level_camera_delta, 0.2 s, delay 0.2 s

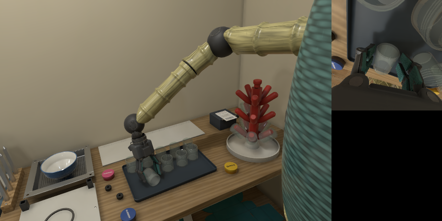R -125 634 733, 20 94 -28, 82 0 57, 66. Camera 673, -4 42 91, 100 9 0

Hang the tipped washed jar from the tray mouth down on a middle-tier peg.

R498500502484500489500
